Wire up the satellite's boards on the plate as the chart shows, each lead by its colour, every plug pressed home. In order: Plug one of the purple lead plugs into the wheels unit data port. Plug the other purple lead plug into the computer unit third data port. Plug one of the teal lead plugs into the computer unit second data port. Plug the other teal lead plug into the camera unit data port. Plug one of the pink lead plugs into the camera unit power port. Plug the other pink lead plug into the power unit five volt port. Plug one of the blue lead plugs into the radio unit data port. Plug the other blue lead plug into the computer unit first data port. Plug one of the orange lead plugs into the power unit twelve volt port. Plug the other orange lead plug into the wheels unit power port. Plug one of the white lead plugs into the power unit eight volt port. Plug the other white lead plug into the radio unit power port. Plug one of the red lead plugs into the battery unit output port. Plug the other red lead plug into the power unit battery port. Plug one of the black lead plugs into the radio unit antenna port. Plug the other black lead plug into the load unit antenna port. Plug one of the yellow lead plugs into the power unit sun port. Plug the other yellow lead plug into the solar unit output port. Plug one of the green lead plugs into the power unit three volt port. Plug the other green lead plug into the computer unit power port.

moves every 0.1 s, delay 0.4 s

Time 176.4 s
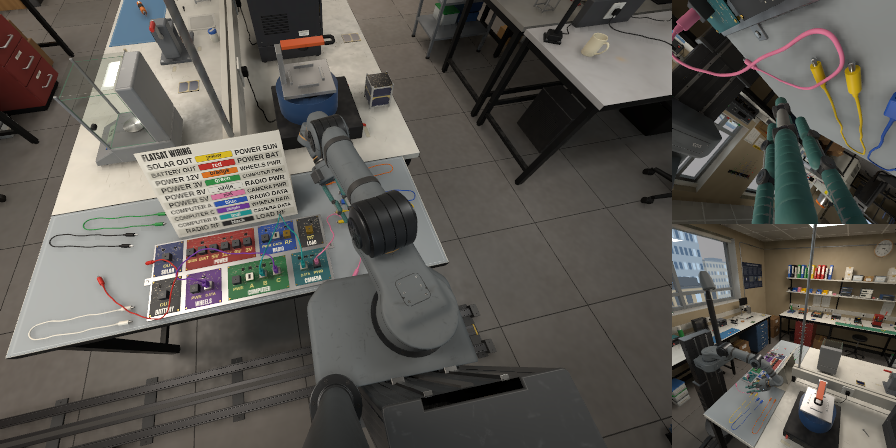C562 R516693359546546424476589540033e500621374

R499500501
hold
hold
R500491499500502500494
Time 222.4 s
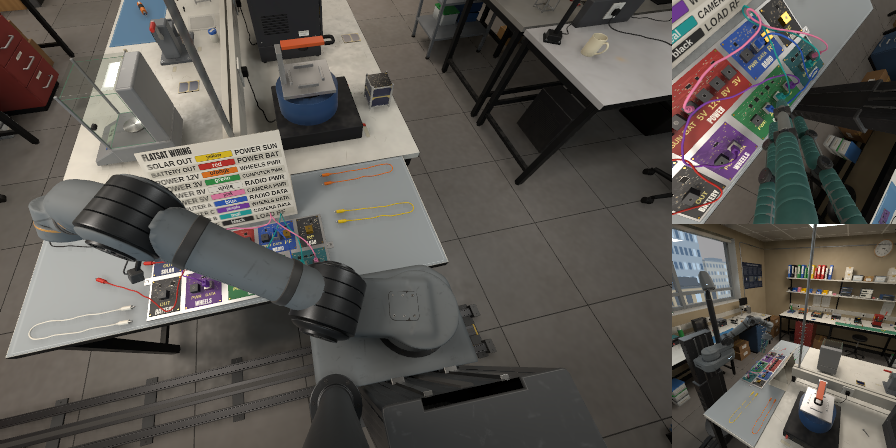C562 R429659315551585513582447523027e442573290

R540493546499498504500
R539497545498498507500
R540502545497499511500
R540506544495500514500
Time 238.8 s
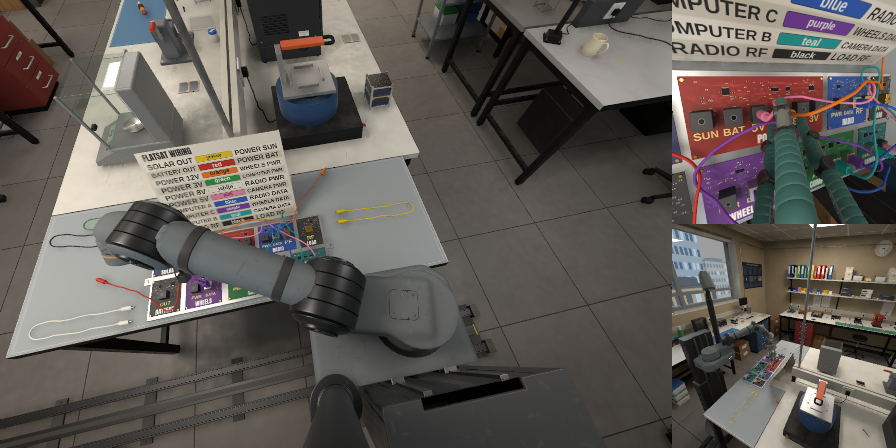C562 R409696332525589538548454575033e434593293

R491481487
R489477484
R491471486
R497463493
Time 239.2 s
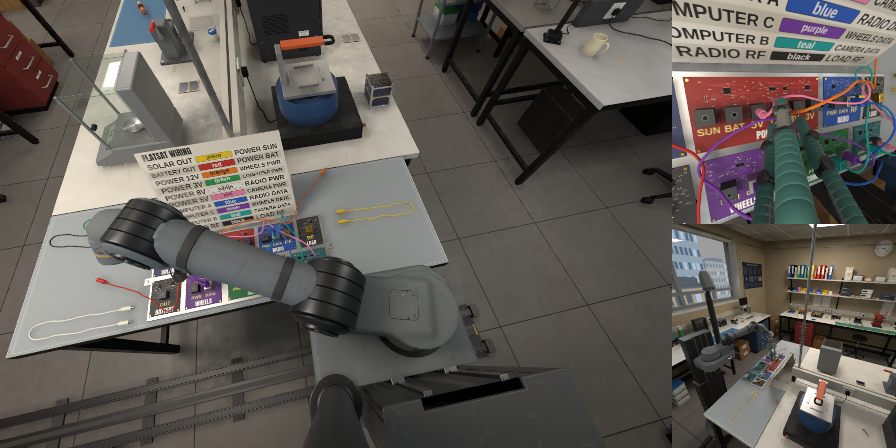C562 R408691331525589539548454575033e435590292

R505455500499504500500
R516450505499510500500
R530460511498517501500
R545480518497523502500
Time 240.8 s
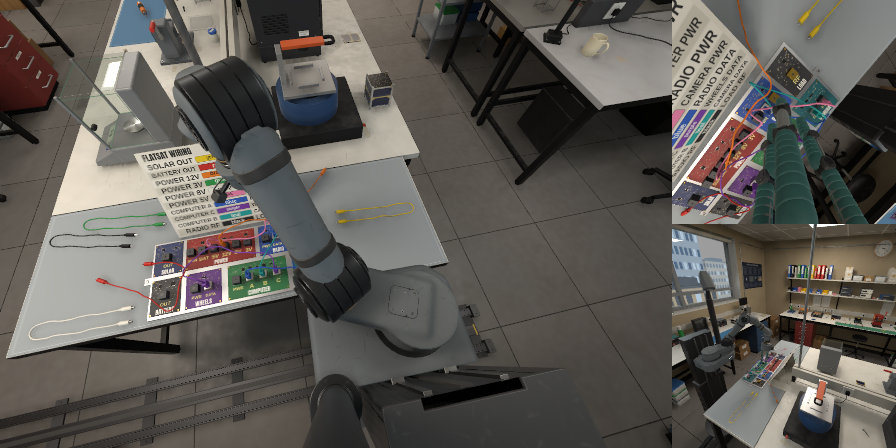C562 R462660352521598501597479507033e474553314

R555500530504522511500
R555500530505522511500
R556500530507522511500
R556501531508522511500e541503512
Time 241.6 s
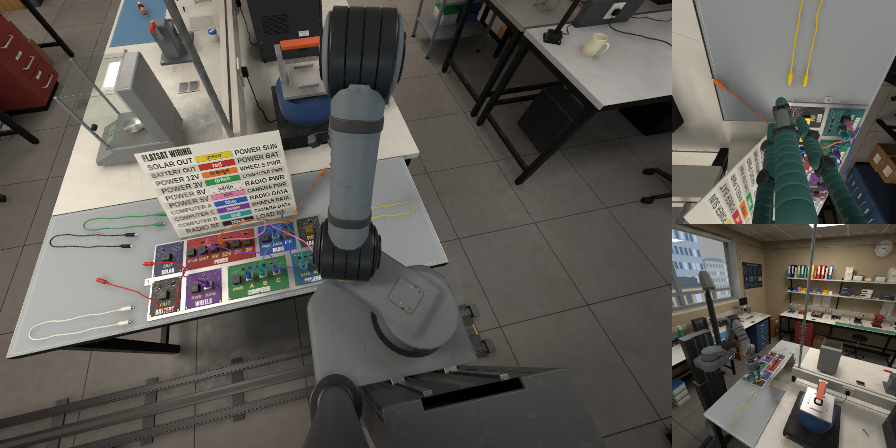C562 R511659378489599508582514444033e512547329

R516501510504507503500
hold
R501500501
hold
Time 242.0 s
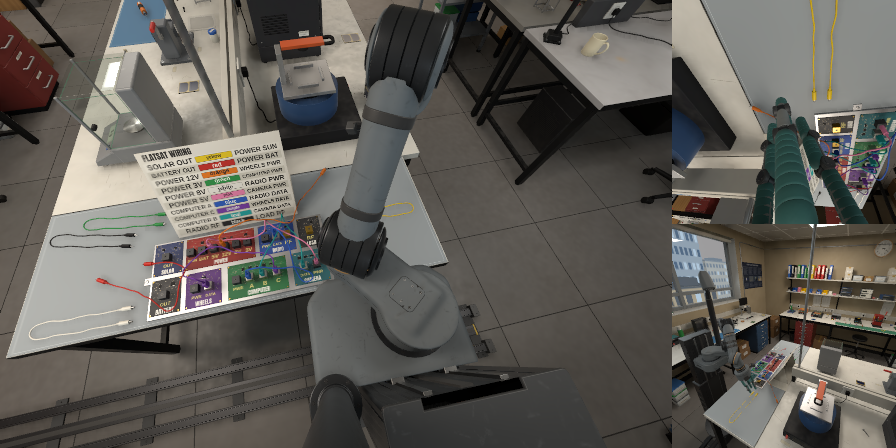C562 R528660389480595522563530429033e526549333

hold
hold
hold
B500505500
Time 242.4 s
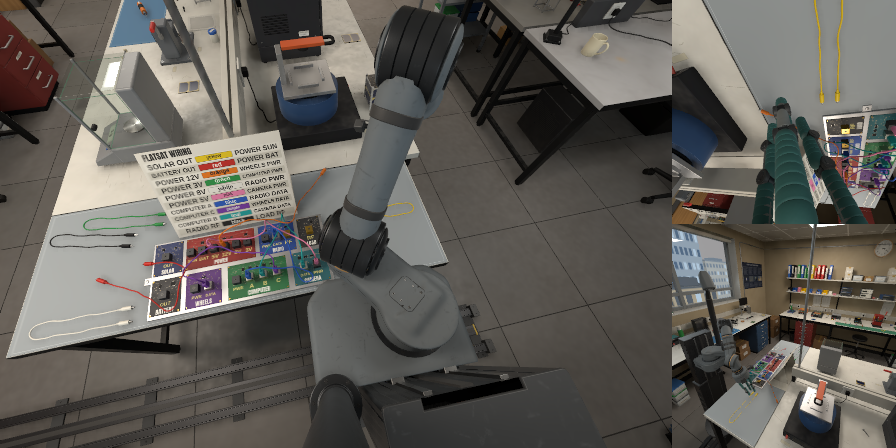C562 R531660391479594525559533427033e530550334

B499515500
B499526500
B499536500
B498545500
B498553500
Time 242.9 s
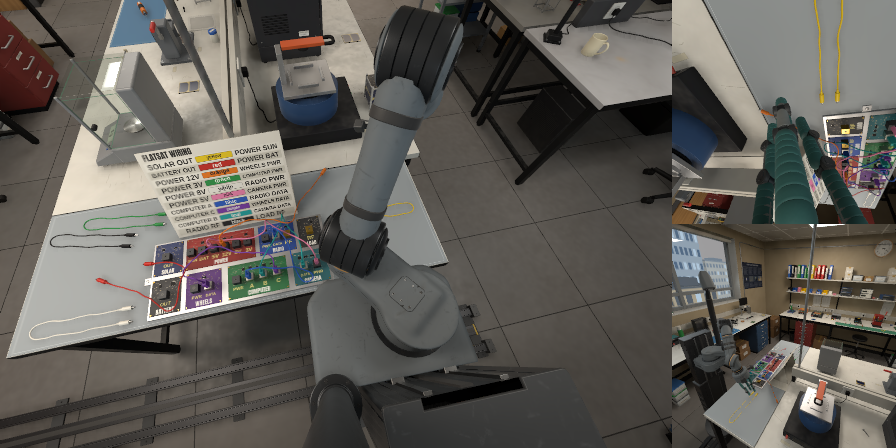C562 R531660391479594525559533427033e529550334

B498559499
B497563499
B497566500
B498567500
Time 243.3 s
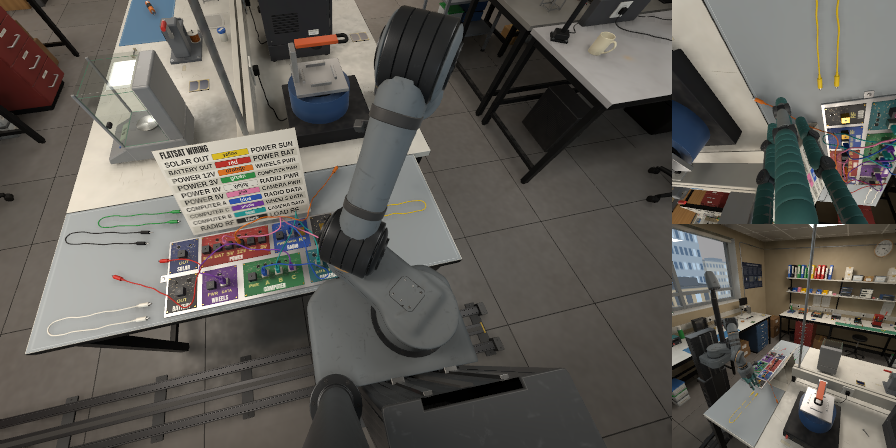C562 R531660391479594525560533427033e529550334

B497566500
B497564500
B498559500
B498554499
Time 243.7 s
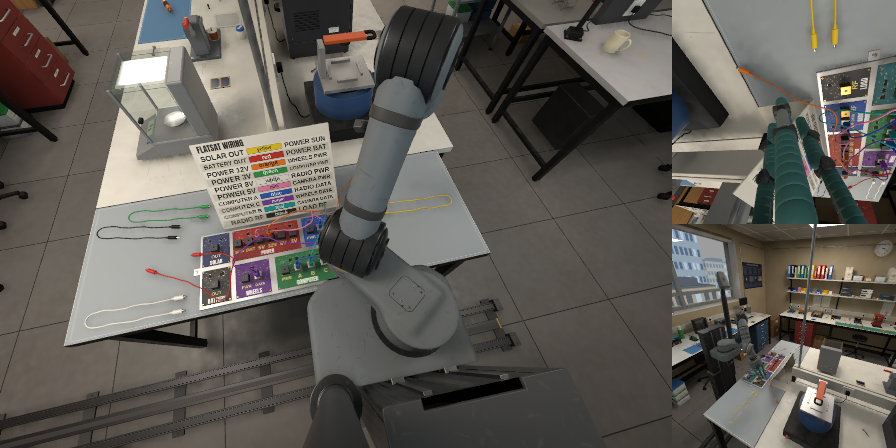C562 R531660391479594525560533427033e530550334

B498547499
B498539500
B499530500
B499519500
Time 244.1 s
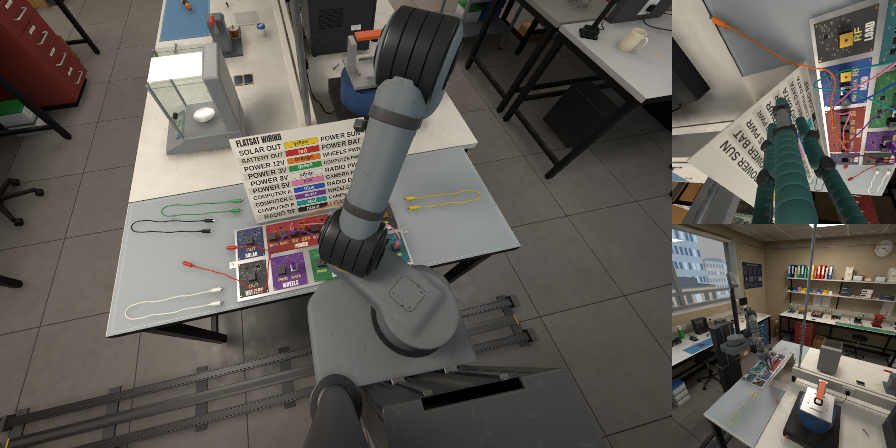C562 R532660391479594526560533427033e530549334

B499509500
hold
hold
hold
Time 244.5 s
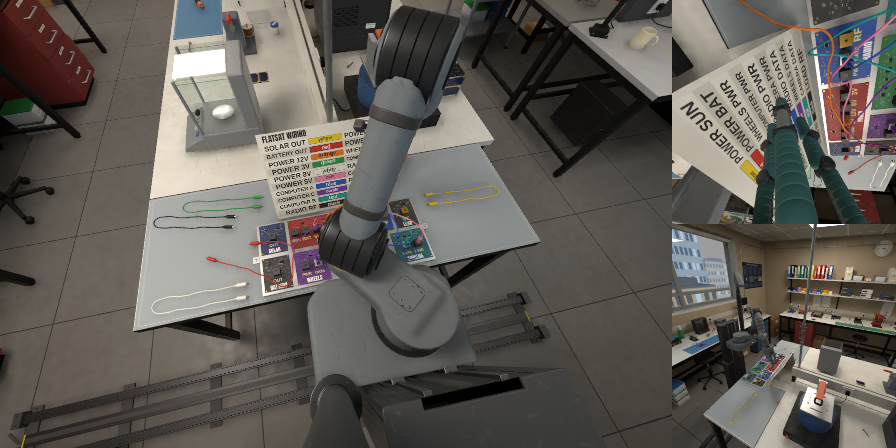C562 R532660391479594526560533427033e530549335

hold
hold
hold
hold
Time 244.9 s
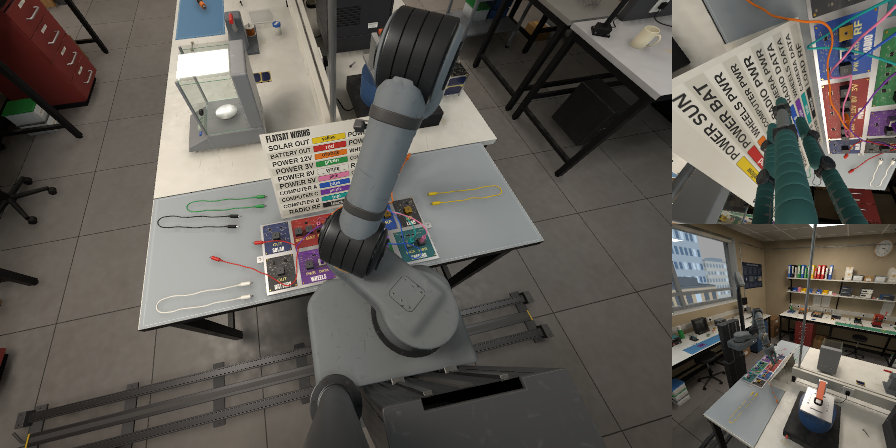C562 R531660391479594526560533427033e530549334

R507500504502503501500
R515501509504506503500
R525502514506509504500
R532504519508512505500
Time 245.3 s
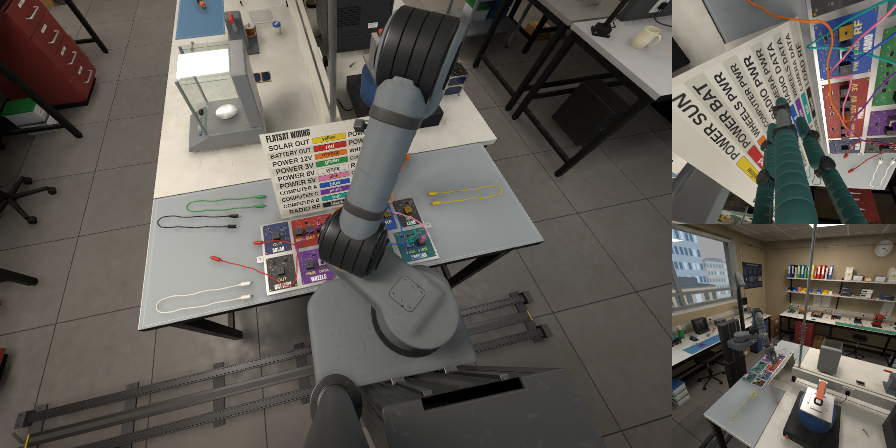C562 R531660391479594525560533427033e530550334

R539507524511515506500
R544511528513518507500
R546515528514518506500
R545520528515518505500
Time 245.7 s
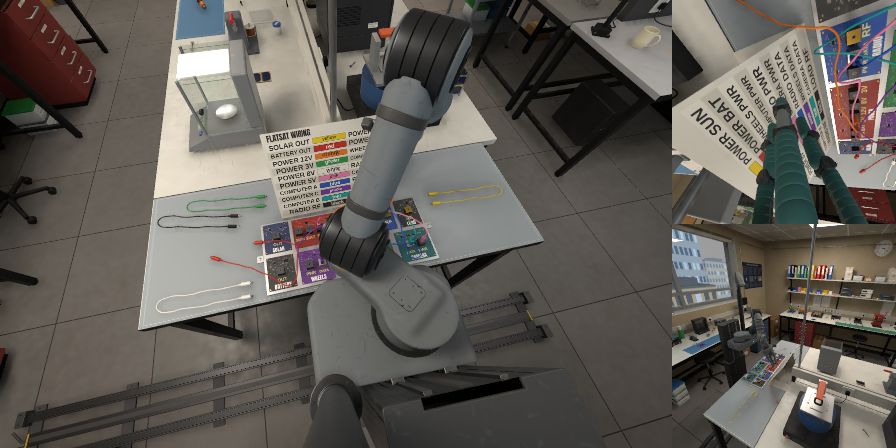C562 R536660394478593530554537425033e534551335

R541526527515517503500
R538532525515515502500
R533538522514513501500
R528542520513512500500
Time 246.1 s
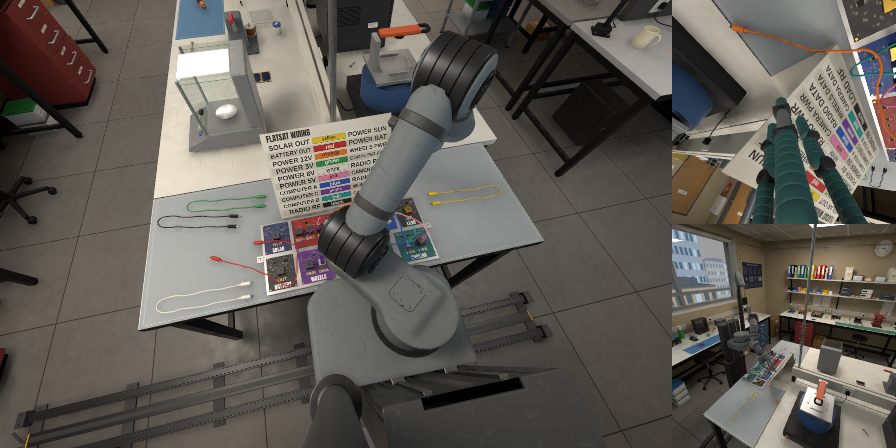C562 R555665406479583552529556423033e546560338

R520541517510509500500
R512536513507506500500
R507529509504504499500
R503520506
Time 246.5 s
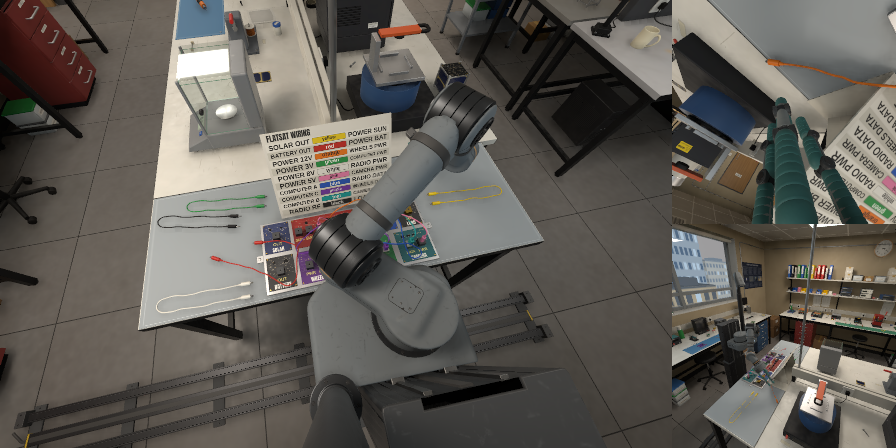C562 R572678417489569572509573432033e556581340

R500511503
R499504501
hold
hold
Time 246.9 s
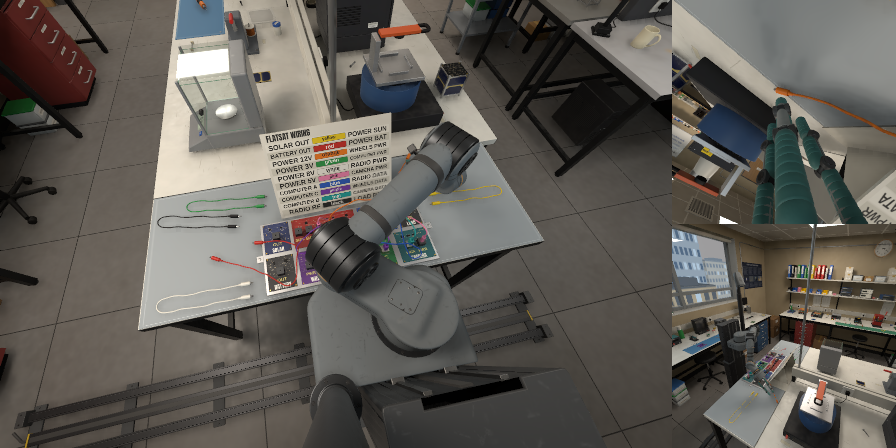C562 R579694423495561579503579439033e559600342

R500505514
R500510528
R499513532
R500513528
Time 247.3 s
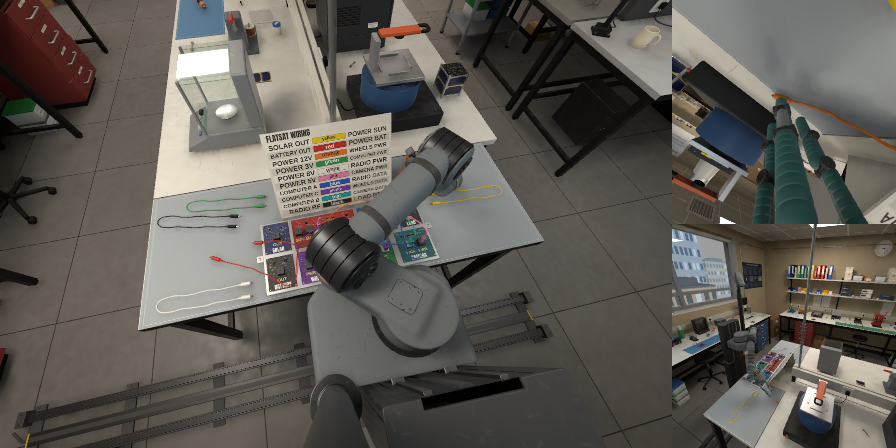C562 R579696424496560580503580440033e559603343

R499511518
R500509509
R500508504
R500507501
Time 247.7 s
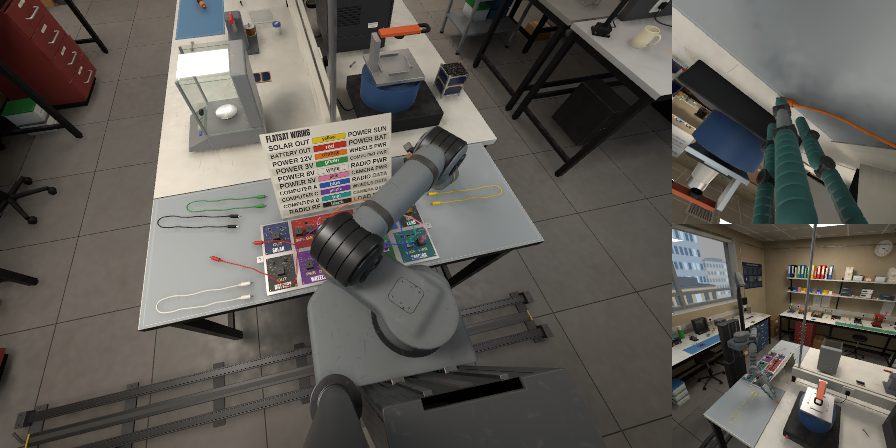C562 R579700433496561579503580439033e559608348

hold
R499505501
hold
hold
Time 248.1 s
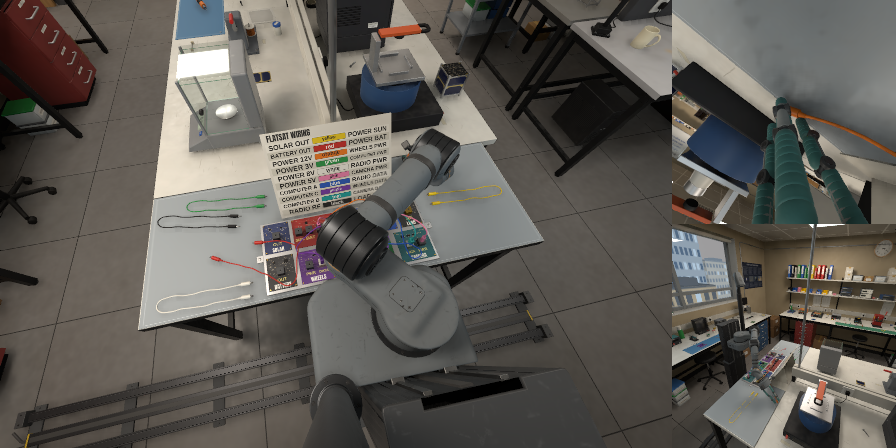C562 R579704439496560580503580440033e559613353

R499505501499500500477
R499506501
hold
hold
hold
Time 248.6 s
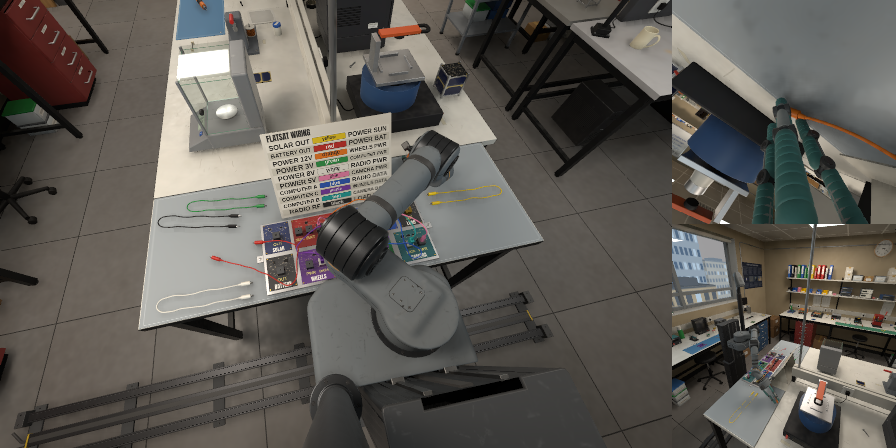C562 R579704439496560580503580440033e559614353

hold
hold
hold
hold
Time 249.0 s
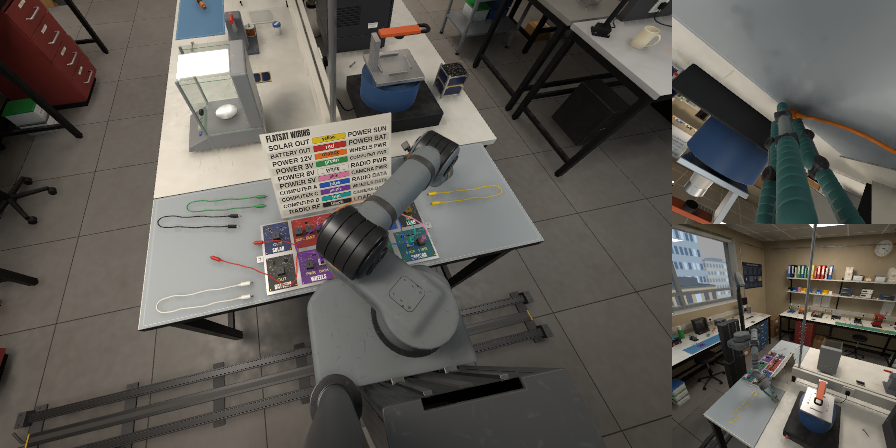C562 R579705439497560580503580440018e559614353

R498503501500500500504
hold
hold
hold
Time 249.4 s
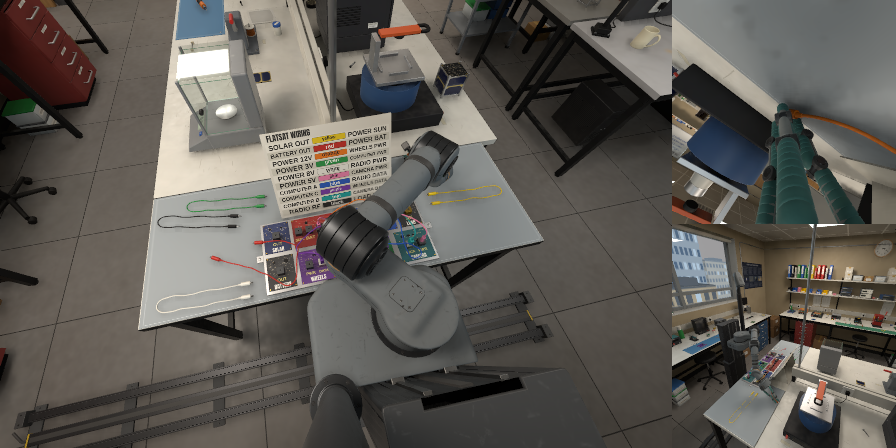C562 R579705439497560580503580440016e559614353

hold
hold
hold
hold
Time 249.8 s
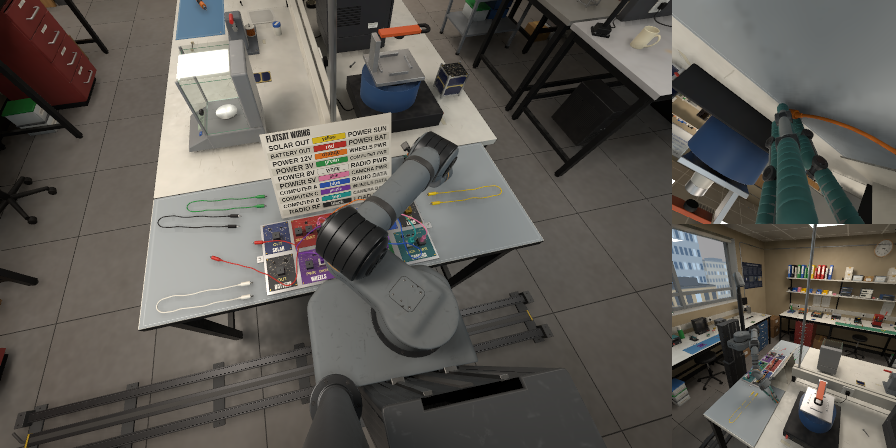C562 R579705439497560580503580440016e559615353

R498503500
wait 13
R498494500499499501500
R498483499
R498469497498498500500
R497460492497495500500
R495452486494492500500
R492447480492489500500
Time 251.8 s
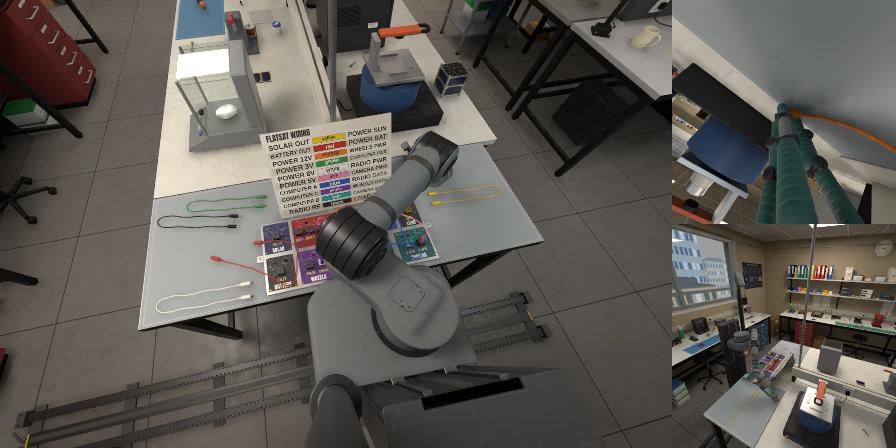C562 R579704439496560580503580440016e559614352

R488446474489486499500
R485448469488483498500
R481454464486482498500
R478460459485482497500
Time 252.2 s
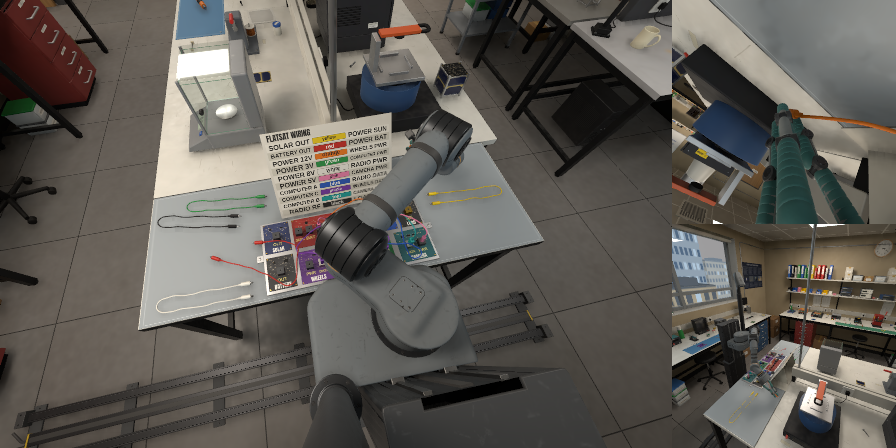C562 R577688436492564577507577437016e559596351

R475467453483482495500
R471474450482482495500
R468481448482483493500
R467488448482484492500
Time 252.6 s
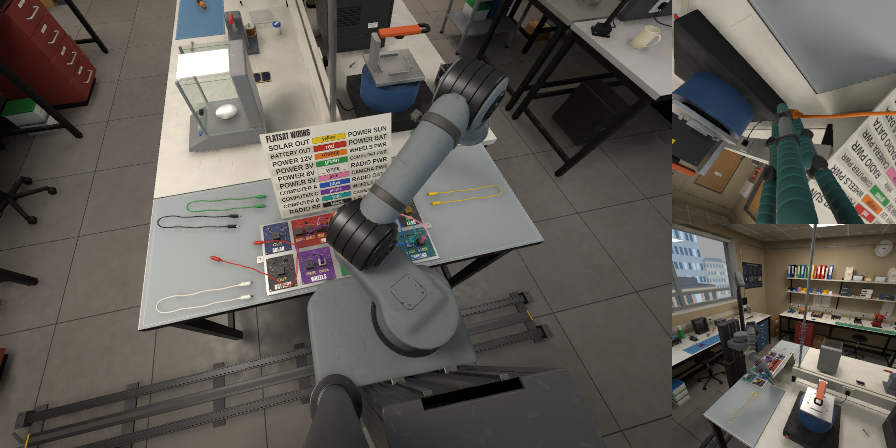C562 R570666423480576562525565428016e558569346

R465492447482485491500
R464494448482487491500
R462495448483489490500
R462497449483491489500
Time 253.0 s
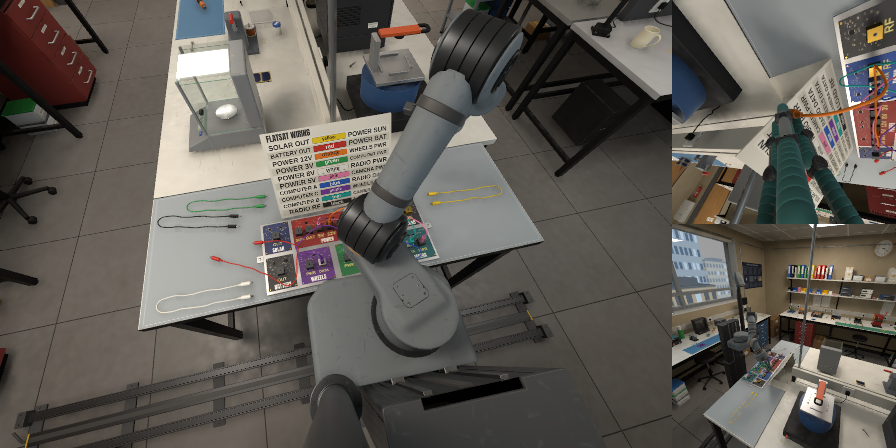C562 R558654401476590536549544424015e548552338

R460498450484493489500
R459500452484496489500
R459501453484499489500
R458503454484501489500
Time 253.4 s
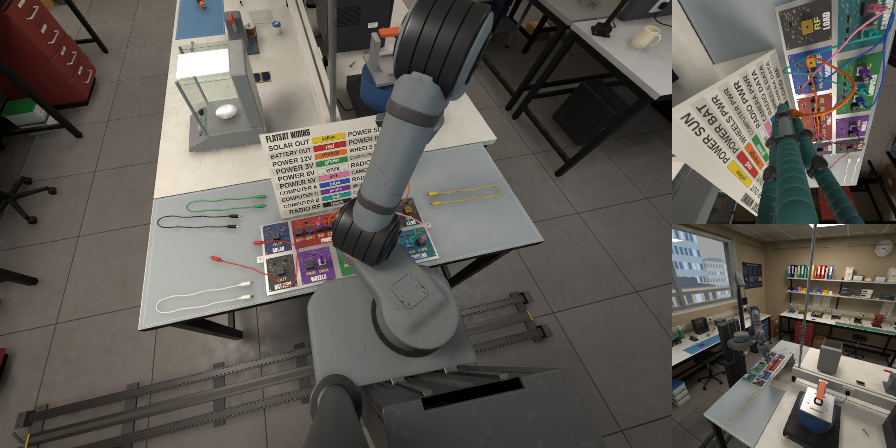C562 R543651379485598510567518428015e532544330

R456505455484504489500
R455506457484507490500
R453508459484511491500
R452510460484514492500
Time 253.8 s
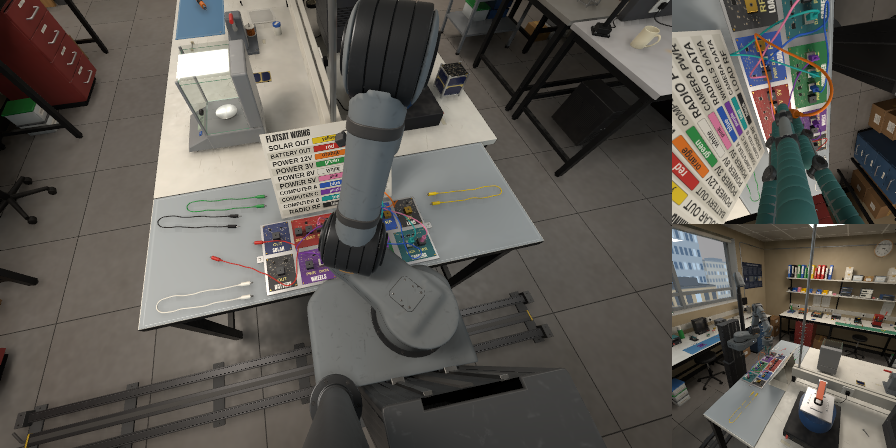C562 R526651358501599488572491431015e517542322

R453512462485516494500e471521517
R454514466486519495500
R460522474488520497500
R469533483491519499500
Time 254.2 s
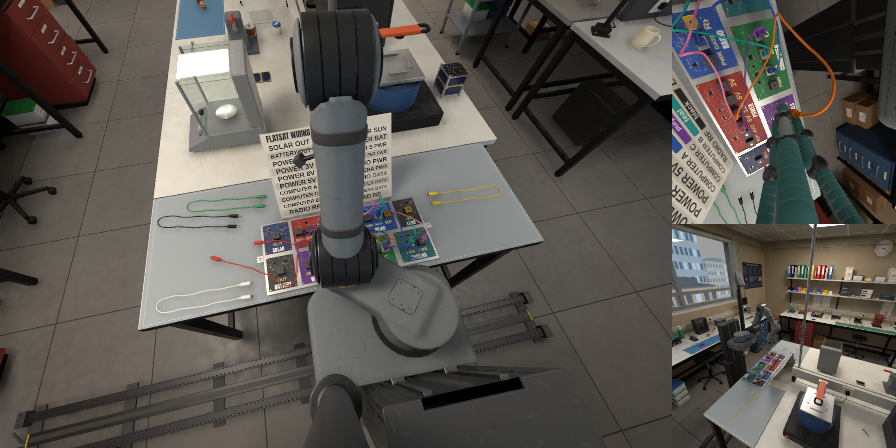C562 R507654339514592464561463430015e503545324

R481547492495514501500
R491555497499508502500
R496553499501504501500
R499546500
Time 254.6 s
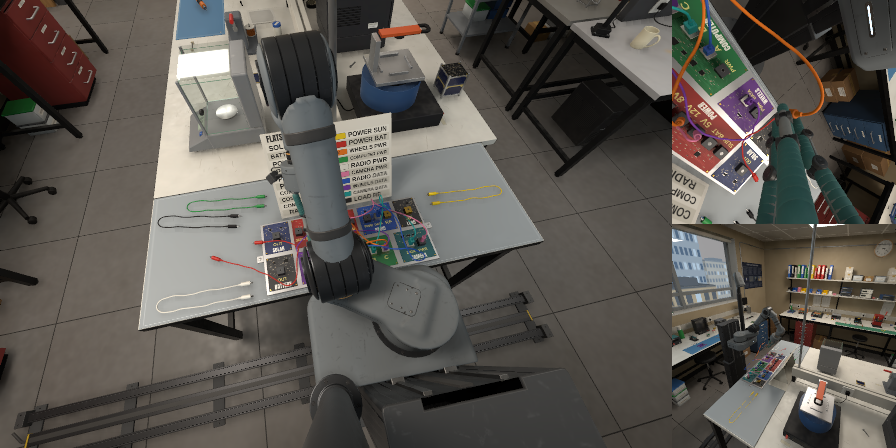C562 R490659325512582444540445427015e492555333

R500535501
R500524501
R500513501
hold
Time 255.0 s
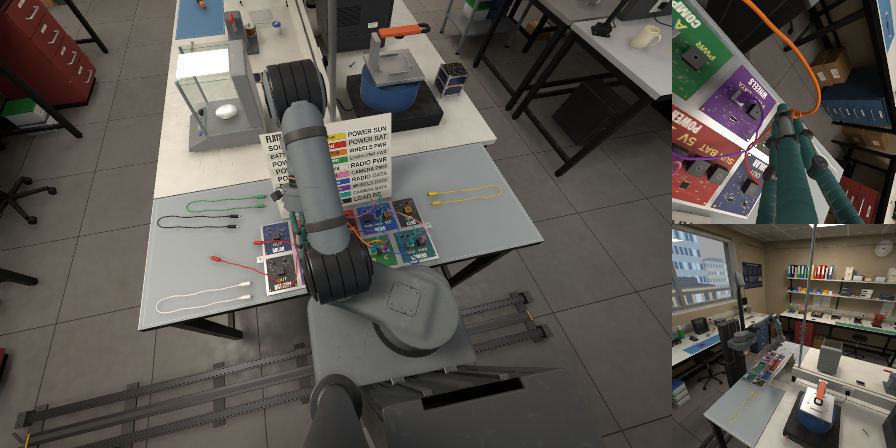C562 R482682321502577436527438426015e488572345

hold
hold
hold
hold
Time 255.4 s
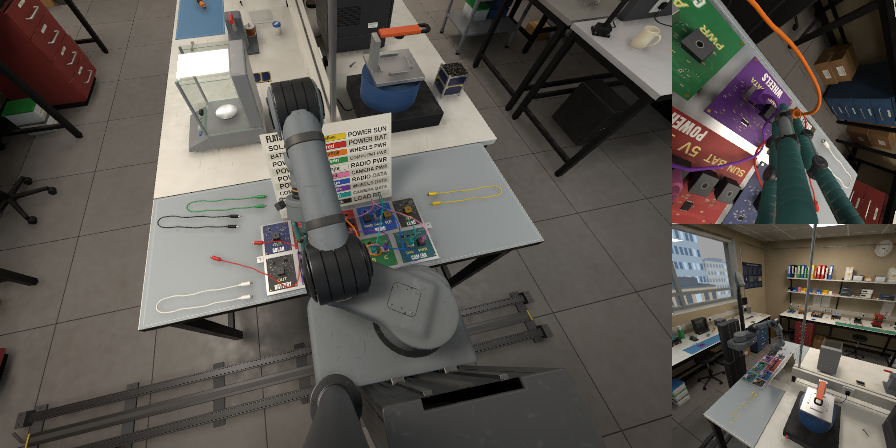C562 R482694322501578437527439425015e487581349

R501500500
hold
hold
hold
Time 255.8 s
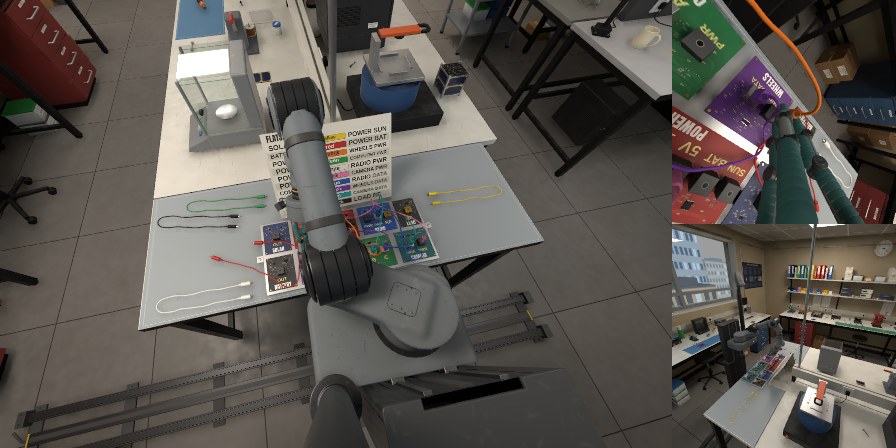C562 R482694322501578438527440425015e487581349

hold
hold
hold
hold
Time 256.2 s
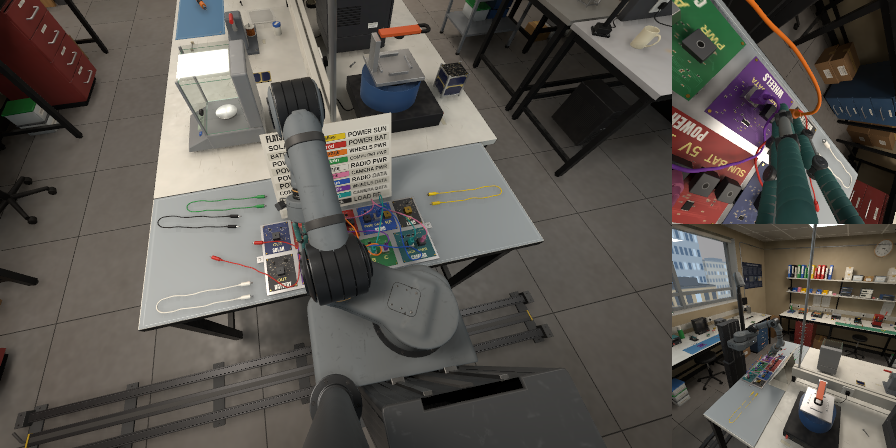C562 R482693322501578438527440425015e487581349

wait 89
R500501501500500500490
R500502504500500497500
R499504506500501495500
R499505504500500496500
R500505501
R500505500
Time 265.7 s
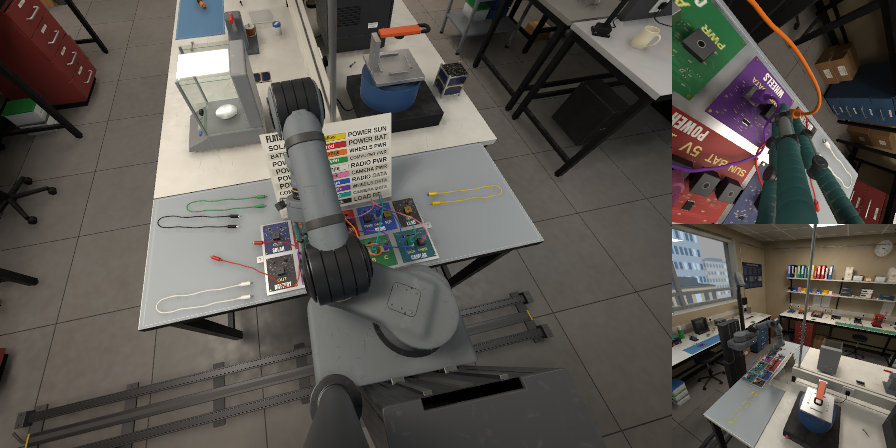C562 R482694322502578438527440425015e487581350

R500505500
R500505500
R500506501
R500506501
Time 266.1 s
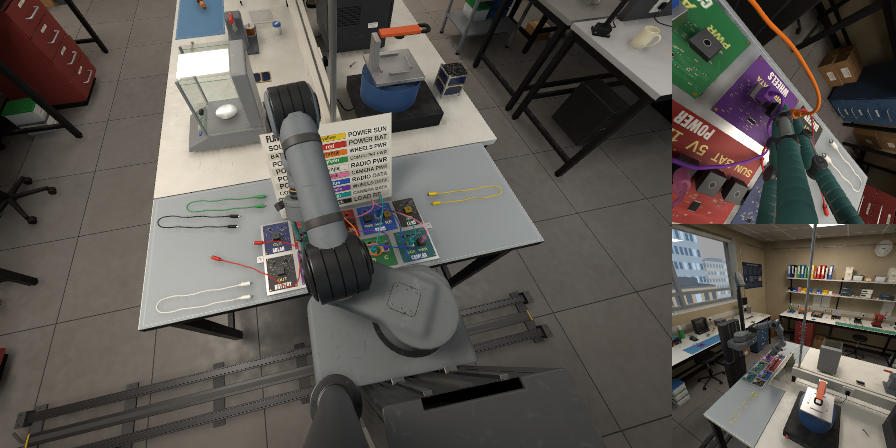C562 R482696323505578437524438425015e485583350

R500507502
R500508502
R500509501
R500508501
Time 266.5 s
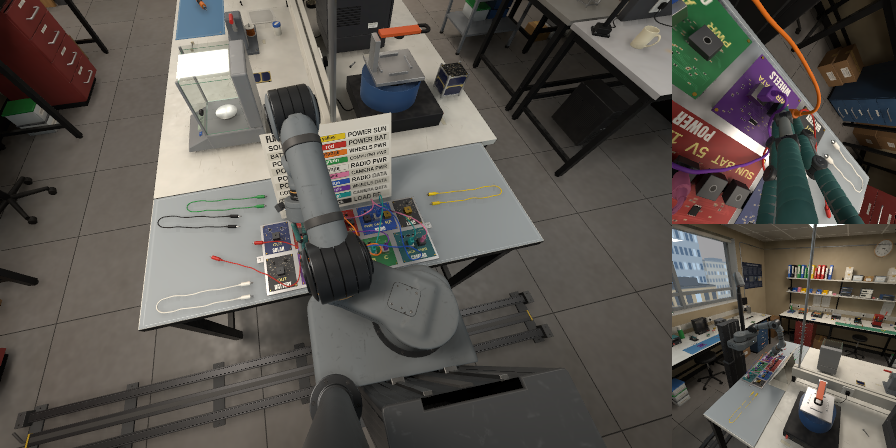C562 R482697323505577437524438426015e484585351

hold
hold
hold
R500505501
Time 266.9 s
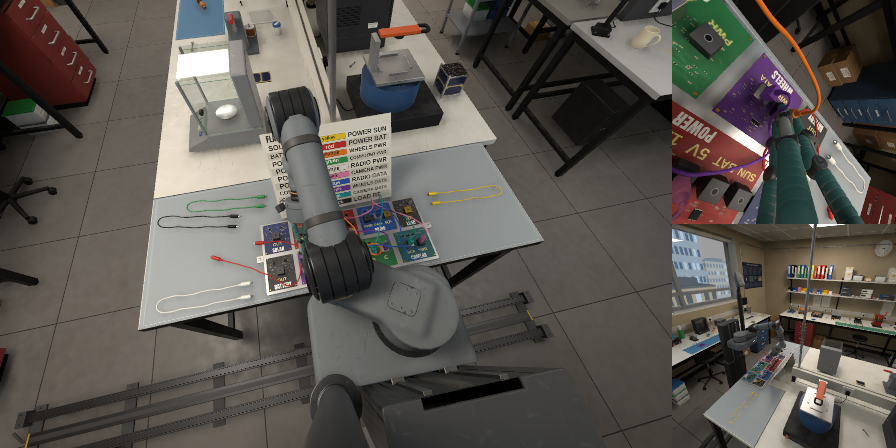C562 R482699323505577436523437426015e484587352

R500502500
R500500500
R500499500
hold
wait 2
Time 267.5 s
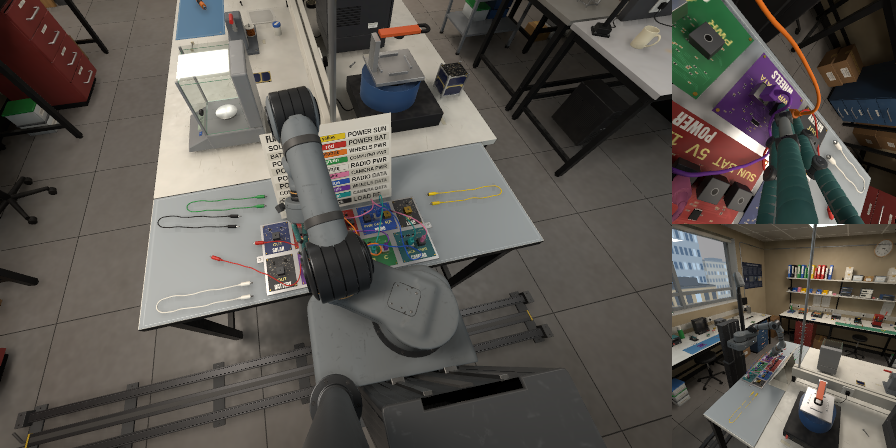C562 R482699323505577437524437426015e484587352

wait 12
R501499500500500500512
hold
R501497501
R500495503
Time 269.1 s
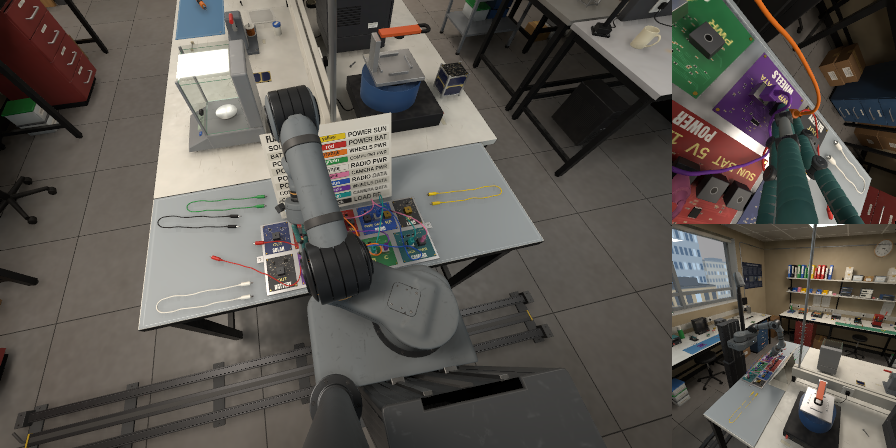C562 R482699323505578438524438425015e484586351

R499491509
R499486515
R498483521
R498479522
